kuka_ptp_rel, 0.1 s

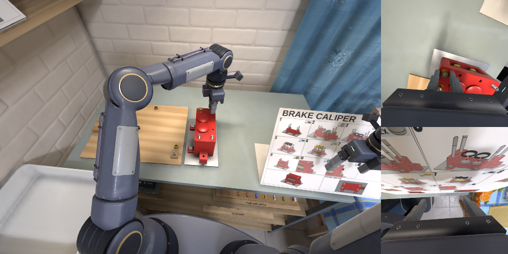R joints -32 18 -70 97 1 65 -42, 383 -420 966, 0 1 -100, 12 -99 -1, 92. L joints -12 52 24 59 -37 85 -34, 570 29 964, 0 0 -100, -95 -33 0, 25. Torso joints 452. Base. Head 12 50. Camera 48 15 1461, 62 13 -77, 20 -98 0

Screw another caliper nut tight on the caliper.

L: PTP_REL {A1 -1.07, A2 -0.34, A3 -2.43, A4 -0.10, A5 1.90, A6 -0.45, A7 11.65}
